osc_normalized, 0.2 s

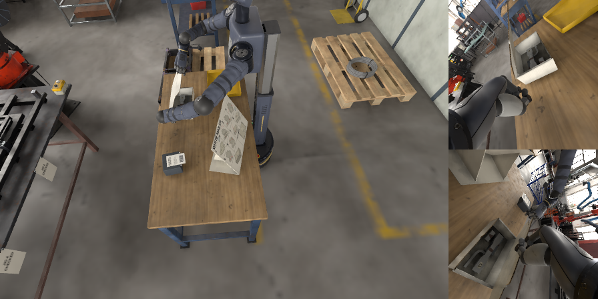R 458 -34 269, 37 -2 -93, 3 100 0, 0, tips 35 65 102, 20 42 63, 5 40 64, -10 38 59, -22 38 55. L 535 281 136, 0 0 -100, -17 98 0, 0, tips 34 -65 102, 20 -42 63, 5 -41 64, -10 -37 59, -22 -38 54. Base. Camera 185 1219 1280, 2 -53 -85, -100 6 -6

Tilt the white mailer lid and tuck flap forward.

[0.039, 0.023, -0.051, 0.000, 0.000, 0.000, 1.00, 0.000, 0.000, 0.000, 0.000, 0.000, 0.000, 0.000, 0.000, 0.000, 0.000, 0.000, 0.000, 0.000, 0.000, 0.000, 0.000, 0.000, 0.000, 0.000, 0.000, 0.000, 1.00, 0.000, 0.000, 0.000, 0.000, 0.000, 0.000, 0.000, 0.000, 0.000, 0.000, 0.000, 0.000, 0.000, 0.000, 0.000, 0.000, 0.000, 0.000]
